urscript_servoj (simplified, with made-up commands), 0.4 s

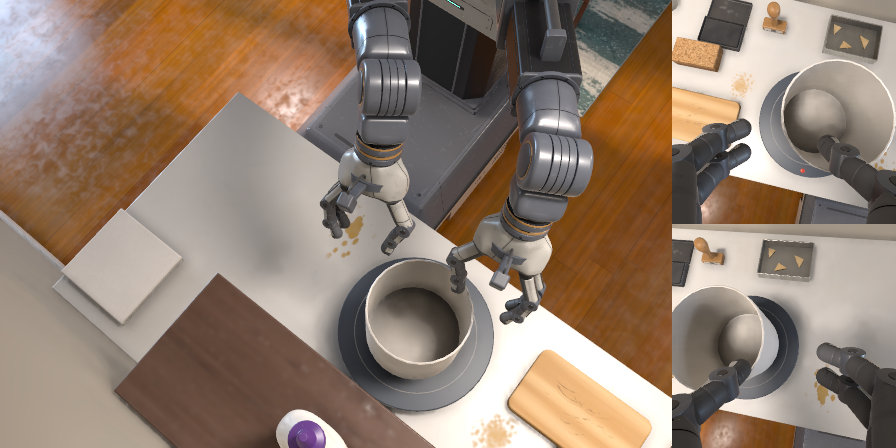R joints -44 102 219 -10 -78 123, 601 300 252, 40 15 -90, 20 -98 -8, 55, tips 0 -37 146, 12 36 147, -12 35 146. L joints 35 104 109 10 -82 66, 570 483 250, 40 8 -91, 18 -98 0, 56, tips 0 37 146, 12 -35 147, -12 -36 147. Torso joints 635. Camera 857 511 1177, -25 -25 -94, -63 78 -5
right: servoj([-0.7615, 1.7747, 0.219, -0.1665, -1.3658, 2.1489])
right: rq_move(143)
right: set_thumb([0.000, -0.037, 0.146])
right: set_index([0.012, 0.036, 0.147])
right: set_middle([-0.012, 0.035, 0.146])
left: servoj([0.6065, 1.8179, 0.109, 0.1660, -1.4287, 1.1566])
left: rq_move(143)
left: set_thumb([0.000, 0.037, 0.146])
left: set_index([0.012, -0.035, 0.147])
left: set_middle([-0.012, -0.036, 0.147])
set_torso([0.635])

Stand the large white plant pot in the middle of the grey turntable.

right: servoj([-0.7422, 1.8250, 0.167, -0.1578, -1.4151, 2.1219])
left: servoj([0.6472, 1.8826, 0.070, 0.1805, -1.5014, 1.1288])
left: rq_move(142)
left: set_index([0.012, -0.036, 0.147])
left: set_middle([-0.012, -0.035, 0.147])
